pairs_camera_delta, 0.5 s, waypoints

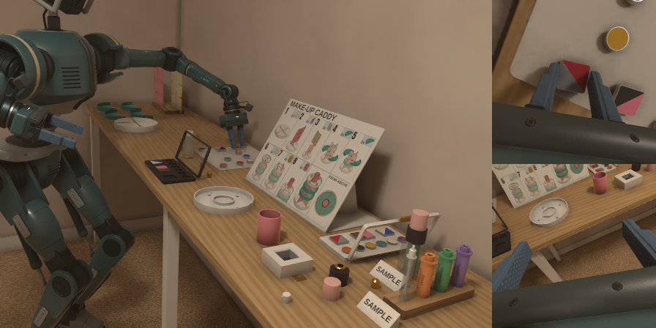R -390 -64 1039, 89 33 31, 20 32 -93, 110. L -33 -80 1823, 16 98 6, -75 16 -64, 35. Base. Camera 509, 7 -95 -31

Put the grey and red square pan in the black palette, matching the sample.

L: position x=-1 y=-17 z=-10 grip=-5 | base forward=+0 left=+0 turn_left=+0.0
